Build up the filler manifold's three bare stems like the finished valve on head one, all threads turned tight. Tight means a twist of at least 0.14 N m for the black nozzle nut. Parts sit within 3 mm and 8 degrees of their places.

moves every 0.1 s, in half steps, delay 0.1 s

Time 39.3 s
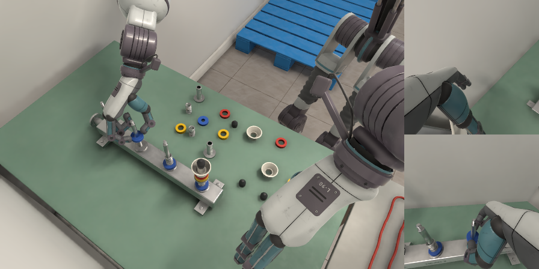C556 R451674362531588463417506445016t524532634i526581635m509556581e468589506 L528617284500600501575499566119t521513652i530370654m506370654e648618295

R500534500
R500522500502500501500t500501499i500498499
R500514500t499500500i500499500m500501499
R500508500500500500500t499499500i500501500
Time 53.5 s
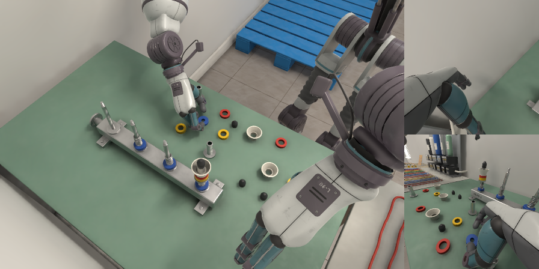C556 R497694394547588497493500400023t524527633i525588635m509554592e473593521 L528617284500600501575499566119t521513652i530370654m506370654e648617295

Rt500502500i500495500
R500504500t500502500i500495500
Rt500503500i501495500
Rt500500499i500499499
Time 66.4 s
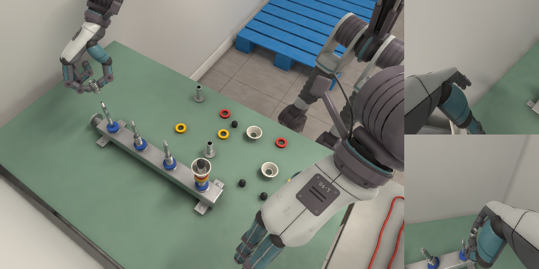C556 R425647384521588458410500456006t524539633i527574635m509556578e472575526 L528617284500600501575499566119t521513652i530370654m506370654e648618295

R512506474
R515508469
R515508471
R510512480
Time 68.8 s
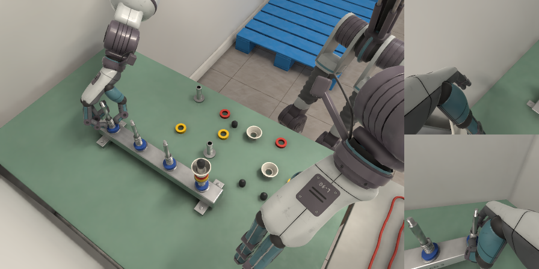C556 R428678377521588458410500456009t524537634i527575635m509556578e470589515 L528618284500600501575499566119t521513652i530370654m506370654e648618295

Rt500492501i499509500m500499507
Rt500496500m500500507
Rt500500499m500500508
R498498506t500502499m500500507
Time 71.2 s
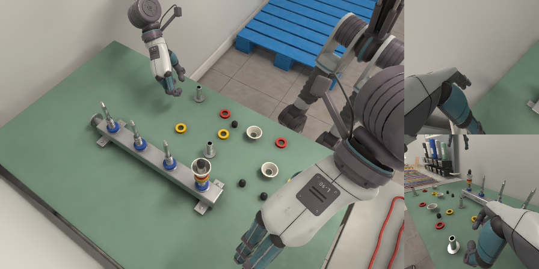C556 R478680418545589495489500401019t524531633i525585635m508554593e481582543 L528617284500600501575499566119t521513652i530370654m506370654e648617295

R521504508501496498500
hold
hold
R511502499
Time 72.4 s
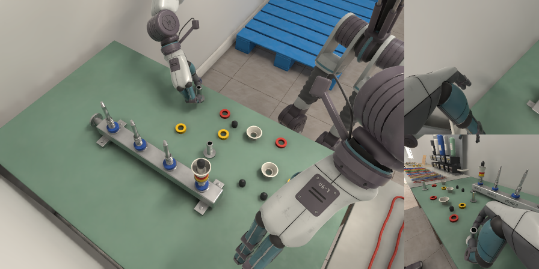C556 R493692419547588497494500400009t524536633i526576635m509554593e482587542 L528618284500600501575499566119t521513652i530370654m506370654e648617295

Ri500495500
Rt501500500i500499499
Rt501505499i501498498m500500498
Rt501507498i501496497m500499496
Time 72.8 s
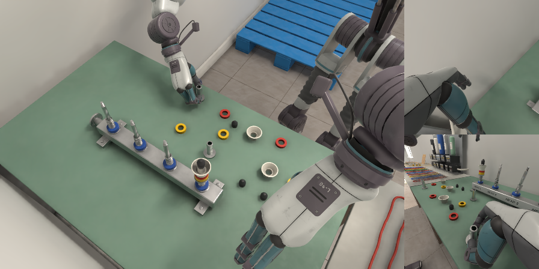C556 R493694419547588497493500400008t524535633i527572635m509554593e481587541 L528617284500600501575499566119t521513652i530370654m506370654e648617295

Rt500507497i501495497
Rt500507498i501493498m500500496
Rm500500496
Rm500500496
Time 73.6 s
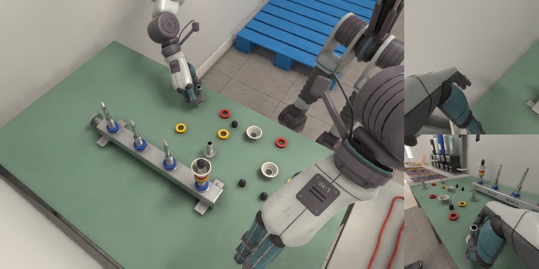C556 R493694419547588497493500400004t524538633i527572635m509554582e481587541 L528617284500600501575499566119t521513652i530370654m506370654e648617295

R467450484500506500500
R449438475500512500500m500501498
R436432469500514500500
R429434465500516500500
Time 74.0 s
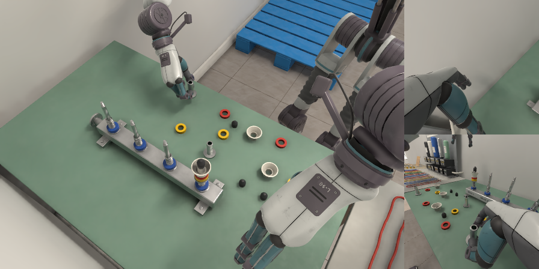C556 R484682415546589494488500401005t524538633i527572635m509555580e481584542 L528617284500600501575499566119t521513652i530370654m506370654e648617295

R426438462500518500500e488482484
R426438462500518500500e487478482
R426440462500518500500e487480482
R424442461500520500500e487484480
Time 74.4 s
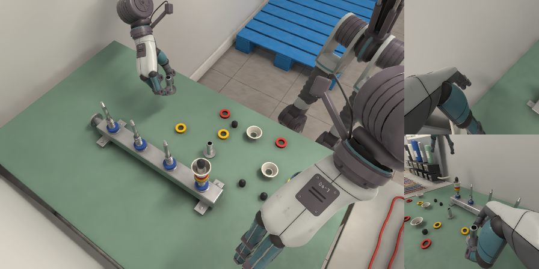C556 R471670407546588489477500403005t524538633i527572635m509555579e479580539 L528618284500600501575499566119t521513652i530370654m506370654e648617295

R424444461500520500500e486486477
R420442460499520502500e485486473
R420448460499520502500e484486470
R421450458499520502500e483486466
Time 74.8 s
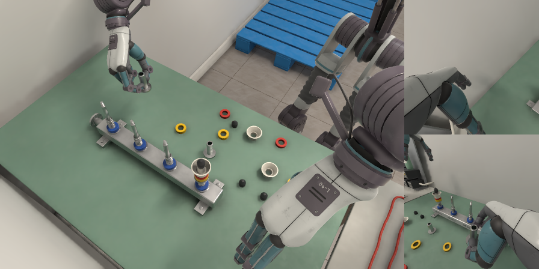C556 R451657397543588482461501408005t524538633i527572635m509555579e475577534 L528618284500600501575499566119t521513652i530370654m506370654e648617295

R418456459500518500500e482488461
R417458457499518502500
R419468457499516502500
R426480460499514502500
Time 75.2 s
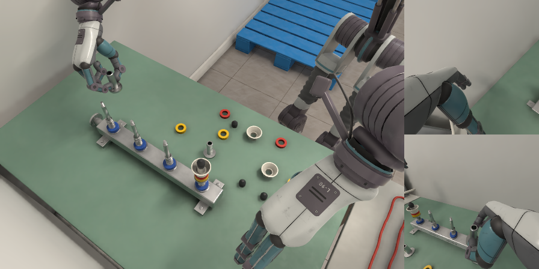C556 R434647388541588476449500414005t524538633i527572635m509555579e472574525 L528617284500600501575499566119t521513652i530370654m506370654e648617295

R441494468
R458504479499504502500e489500466
R479506492e495498482
hold
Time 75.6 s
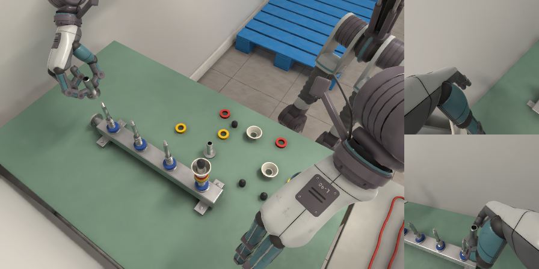C556 R422646382540588474445500417005t524538633i527572635m509555579e468575515 L528618284500600501575499566119t521513652i530370654m506370654e648618295

hold
hold
hold
hold
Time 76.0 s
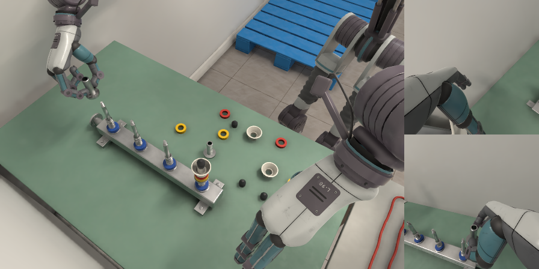C556 R422646382539588474445500417005t524538633i527572635m509555579e468575515 L528617284500600501575499566119t521513652i530370654m506370654e648617296

R512502489
R525502480
R530504477
R525508480
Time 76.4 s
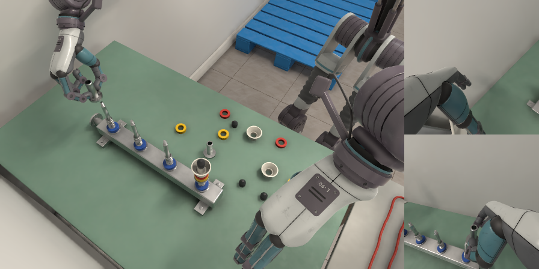C556 R425647379539588474445500417005t524538633i527572635m509555579e468575514 L528617284500600501575499566119t521513652i530370654m506370654e648617296

R516516488
R506522495
R500524500t502506498m500501499
R500524500
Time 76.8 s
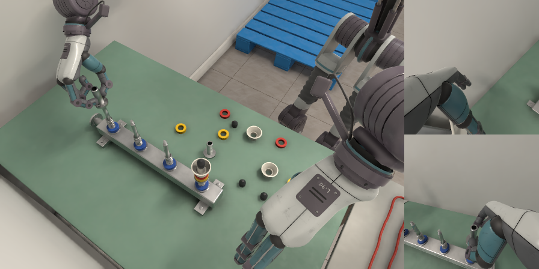C556 R428651377539588474445500417005t524538633i527572635m509555579e468576513 L528618284500600501575499566119t521513652i530370654m506370654e648617296

R500526500
R500532500e498508493
R500548500
R500556500
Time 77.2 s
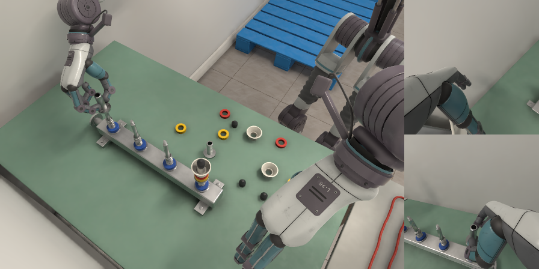C556 R428657377539588474445500417006t525538633i527572635m509556579e468578512 L528618284500600501575499566119t521513652i530370654m506370654e648617295

R498548499
R499534498t501505499i501495498
R501520498t500502499i500499499
R501512498t500500499i500501500
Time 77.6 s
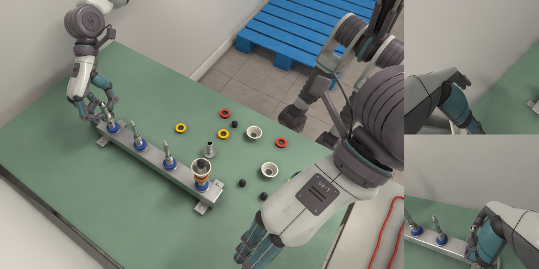C556 R428667377539588474445500417006t525537633i527571635m509556579e468583510 L528617284500600501575499566119t521513652i530370654m506370654e648618295

Ri500501500
Rt500499500i500501500
Rt500499500i500502500
Rt500497500i499504500
Rt500493500i499509500m500499504
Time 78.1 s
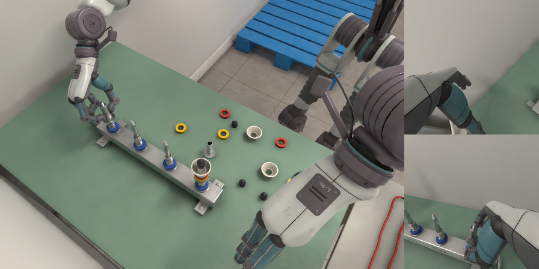C556 R428667377539588474445500417008t525536633i527573635m509556579e468584510 L528617284500600501575499566119t521513652i530370654m506370654e648618295

R500500500t500491500i499511500m500498508
Rt500494500i499508500m500498509
R499490502t499500500i499503500m500500509
R496474505t500499500i499504500
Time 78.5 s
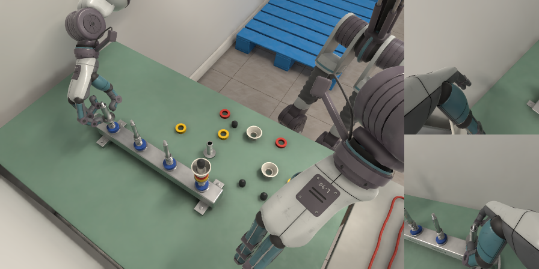C556 R428668377539588474445500417021t524527633i526584635m509554586e468584510 L528618284500600501575499566119t521513652i530370654m506370654e648618295

R495452509t499495502i499507500m500501504e500470515
R498436514502502501500t500495502m500500502
R505432518502504501500t500498500
R522444519500506500500
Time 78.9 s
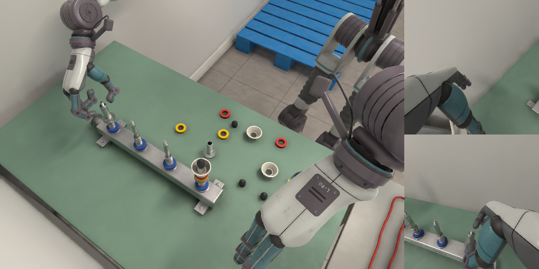C556 R427658379538589474444500417028t524524634i525591635m509555592e468579513 L528617284500600501575499566119t521513652i530370654m506370654e648617295

R540462520500506500500t500501499
R558482521502506501500
R573506521502508501500e513478541
R586526521502508501500e513484539
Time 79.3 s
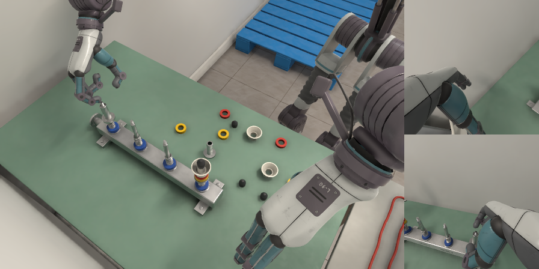C556 R435650383536589473440500420028t524524633i524592635m509554592e470573522 L528618284500600501575499566119t521513652i530370654m506370654e648618295

R591540518502510501500
R591552516502512501500
R587562515502512501500
R579570515502510501500
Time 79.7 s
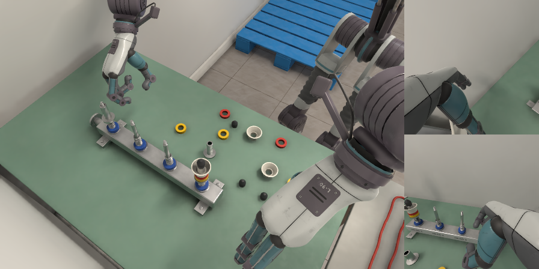C556 R454658387533590471434500425028t524524633i524592635m509554592e473572529 L528617284500600501575499566119t521513652i530370654m506370654e648618295

R569578512499510502500
R560584509499510502500
R546590507502510501500
R530590505502508501500e504552487
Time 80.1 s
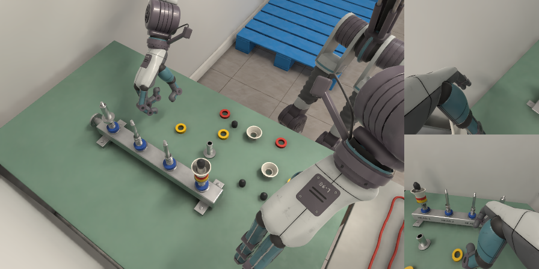C556 R469674390530590469428500430028t524524633i524592635m509554592e475582532 L528617284500600501575499566119t521513652i530370654m506370654e648618295

R518580503499506502500e504544487
R508560502499504502500
R504536501
hold
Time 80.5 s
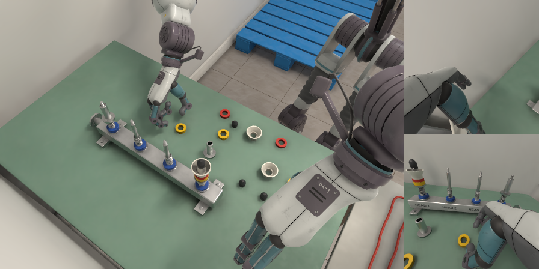C556 R474691391528591468425500434028t524524633i524592635m509554593e476591529 L528617284500600501575499566119t521513652i530370654m506370654e648617295

R500502500
R500500500
hold
R503500497
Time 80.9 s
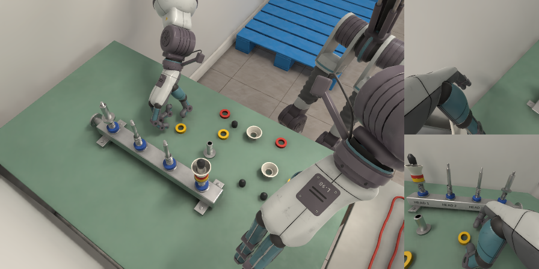C556 R474692391528591468425500434028t524524633i524592635m509554593e476593529 L528617284500600501575499566119t521513652i530370654m506370654e648617295

R507502492
R513508485t500502500i500496500
R518514480t500504500i501495500
R518518480t500505500i501495500
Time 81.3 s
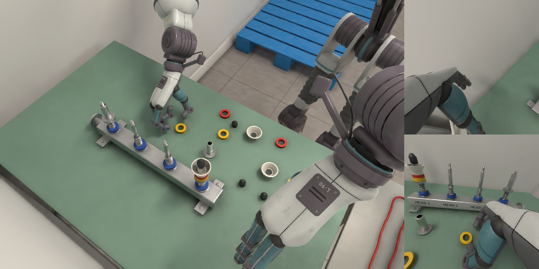C556 R476693389528591468425500434027t524525633i525591635m509554593e476594527 L528617284500600501575499566119t521513652i530370654m506370654e648617295

R512520489t500505500i501495500
R506514495i500495500
Ri500495500
Rt500502500i500495500
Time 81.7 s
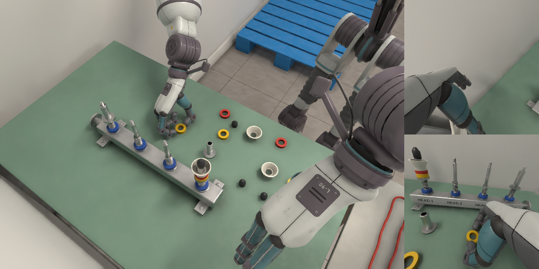C556 R478697386528591469425500434018t524530634i526584635m509554593e476598525 L528618284500600501575499566119t521513652i530370654m506370654e648617295

Rt500499499i500499499
Rt500502499i500498499m500500498
Rt501505498i501496498m500499496
Rt501506498i501495498
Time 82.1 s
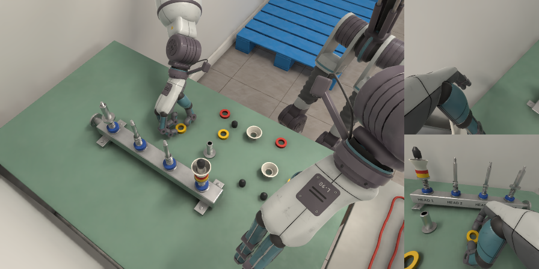C556 R478697386528591469425500434017t524530633i526581635m509554592e476598525 L528617284500600501575499566119t521513652i530370654m506370654e648617295

Rt500506498i501493498m500500496
Ri501492498m500500496
R498490499t500506498m500500496
R496472499m500500496
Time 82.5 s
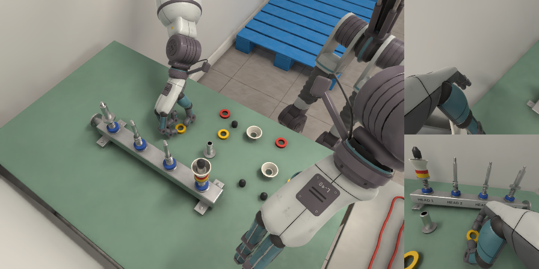C556 R478697386528591469425500434014t524533633i526581635m509554587e476598525 L528617284500600501575499566119t521513652i530370654m506370654e648617295

R488448499m500500496e492464506
R475424499
R459410498m500501497
R447408497
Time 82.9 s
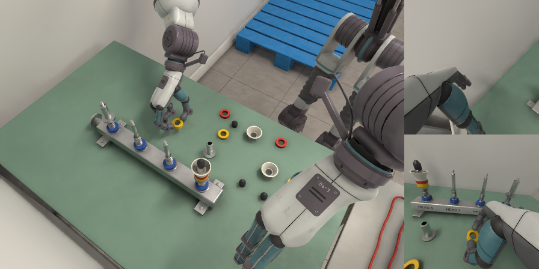C556 R476689386528591468425500434014t524533633i526581636m509554582e475591526 L528617284500600501575499566119t521513652i530370654m506370654e648618295

R437412496
R428416498m500501498e493444504
R422422496e492446498
R416426494
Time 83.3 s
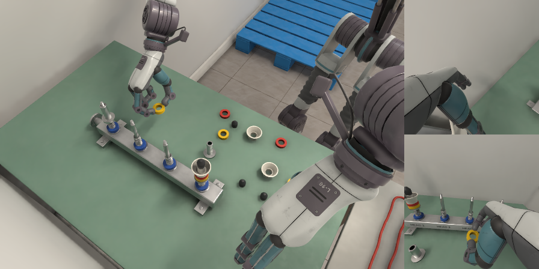C556 R464670386528591468425500434015t524533633i526581636m509555580e473580529 L528617284500600501575499566119t521513652i530370654m506370654e648618295

R412436495
R406448495
R402458494
R402470494
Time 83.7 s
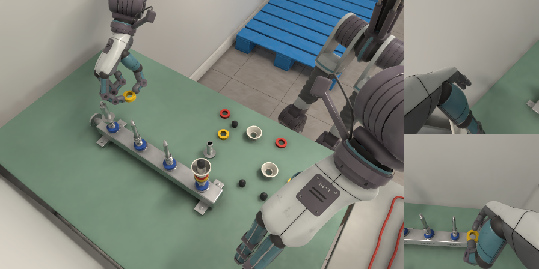C556 R446655385528591469425500434015t524533633i526581636m509556578e472572527 L528618284500600501575499566119t521513652i530370654m506370654e648617296

R414484496e489492472
R434492497e490494476
R461496497
R485502502
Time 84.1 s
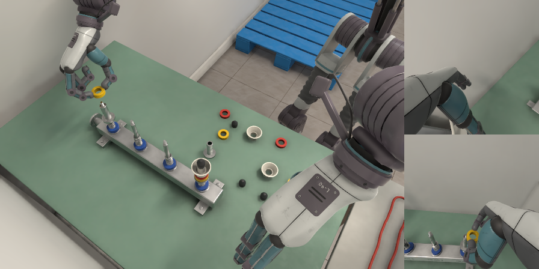C556 R426649383528591469425500434015t524533633i526581636m509556578e470570521 L528617284500600501575499566119t521513652i530370654m506370654e648617295

hold
hold
hold
hold
